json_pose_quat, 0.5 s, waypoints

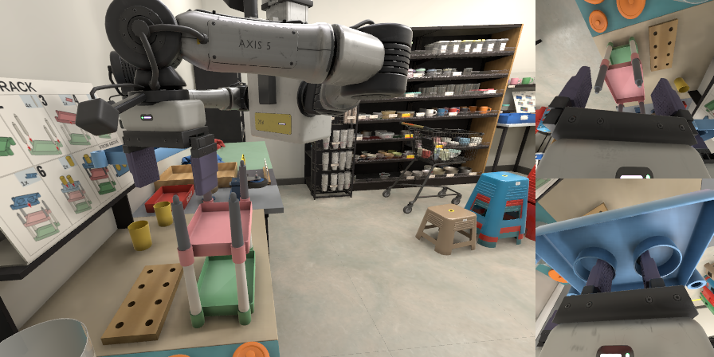R 555 78 1168, -1 0 -100, -78 -62 0, 44. L 606 383 1172, 0 0 -100, 48 -88 0, 94. Base. Camera 711 714 1280, -60 -73 -33, -76 65 -4
{"right": {"position": [0.555, 0.078, 1.168], "rotation": [0.001, 0.900, -0.435, -0.003], "gripper": 0.044}, "left": {"position": [0.606, 0.383, 1.172], "rotation": [0.000, 0.969, 0.245, 0.000], "gripper": 0.094}, "base": [0.000, 0.000, 0.000]}

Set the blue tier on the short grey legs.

{"right": {"position": [0.590, 0.100, 1.167], "rotation": [-0.002, 0.892, -0.451, 0.000], "gripper": 0.033}, "left": {"rotation": [0.000, 0.969, 0.245, -0.001]}}
